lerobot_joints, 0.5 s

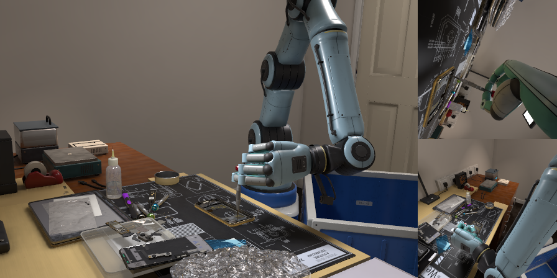R joints -115 18 12 122 93 -88 -108, 297 501 111, 96 -23 -15, 25 96 10, 0, tips 22 45 128, 23 64 130, 8 53 75, -12 51 67, -26 49 61. Camera 180 1314 361, 21 -96 -21, -98 -21 2
{"j1.pos": -114.9, "j2.pos": 18.1, "j3.pos": 11.6, "j4.pos": 121.6, "j5.pos": 93.1, "j6.pos": -87.8, "j7.pos": -108.5, "grip.pos": 0, "thumb_x.pos": 22.2, "thumb_y.pos": 45.1, "thumb_z.pos": 127.8, "index_x.pos": 23.3, "index_y.pos": 64.1, "index_z.pos": 129.7, "middle_x.pos": 7.8, "middle_y.pos": 53.2, "middle_z.pos": 74.7, "ring_x.pos": -11.7, "ring_y.pos": 51.4, "ring_z.pos": 66.6, "little_x.pos": -25.9, "little_y.pos": 49.4, "little_z.pos": 60.6}

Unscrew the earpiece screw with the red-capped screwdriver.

{"j1.pos": -114.9, "j2.pos": 17.6, "j3.pos": 11.0, "j4.pos": 121.7, "j5.pos": 94.1, "j6.pos": -86.5, "j7.pos": -112.0, "grip.pos": 0, "thumb_x.pos": 25.0, "thumb_y.pos": 58.3, "thumb_z.pos": 122.0, "index_x.pos": 25.2, "index_y.pos": 50.1, "index_z.pos": 120.4, "middle_x.pos": 7.8, "middle_y.pos": 52.7, "middle_z.pos": 75.1, "ring_x.pos": -11.8, "ring_y.pos": 51.7, "ring_z.pos": 66.2, "little_x.pos": -25.0, "little_y.pos": 48.5, "little_z.pos": 61.0}
